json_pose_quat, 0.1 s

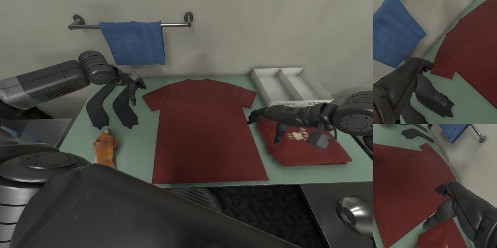R 386 -154 184, 0 0 -100, 54 84 0, 96, tips 15 -9 124, 21 103 125, 4 104 125, -12 104 122, -28 102 103. L 409 388 173, 0 0 -100, -99 -13 0, 96, tips 15 9 124, 21 -104 125, 4 -104 125, -12 -104 122, -28 -102 103. Base. Head 20 54. Camera 76 25 578, 52 20 -83, 34 -94 -1
{"right": {"position": [0.386, -0.154, 0.184], "rotation": [0.001, 0.280, 0.960, -0.001], "gripper": 0.096, "thumb": [0.015, -0.009, 0.124], "index": [0.021, 0.103, 0.125], "middle": [0.004, 0.104, 0.125], "ring": [-0.012, 0.104, 0.122], "little": [-0.028, 0.102, 0.103]}, "left": {"position": [0.409, 0.388, 0.173], "rotation": [0.002, 0.752, -0.659, 0.001], "gripper": 0.096, "thumb": [0.015, 0.009, 0.124], "index": [0.021, -0.104, 0.125], "middle": [0.004, -0.104, 0.125], "ring": [-0.012, -0.104, 0.122], "little": [-0.028, -0.102, 0.103]}, "base": [0.000, 0.000, 0.000], "head": [0.349, 0.947]}

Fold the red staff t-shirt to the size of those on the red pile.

{"right": {"position": [0.367, -0.110, 0.163], "rotation": [0.001, 0.228, 0.974, -0.001], "gripper": 0.084, "thumb": [0.015, -0.002, 0.125], "index": [0.021, 0.099, 0.126], "middle": [0.004, 0.100, 0.125], "ring": [-0.012, 0.099, 0.122], "little": [-0.028, 0.100, 0.105]}, "left": {"position": [0.426, 0.402, 0.160], "rotation": [0.001, 0.752, -0.659, 0.001], "gripper": 0.085, "thumb": [0.015, 0.002, 0.126], "index": [0.021, -0.098, 0.126], "middle": [0.004, -0.100, 0.126], "ring": [-0.012, -0.100, 0.122], "little": [-0.028, -0.100, 0.105]}}
